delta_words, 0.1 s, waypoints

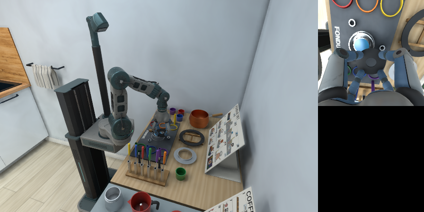R 21 714 925, 0 100 -1, 59 -1 -81, 63, tips 0 -41 156, 42 0 157, 0 41 157, -41 0 157. Base. Camera 1671, 0 49 87, 100 0 0

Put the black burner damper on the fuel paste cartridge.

R left 13 down 5 away 21 cw 4 close 14t500507499i487500496m500488496r512500496
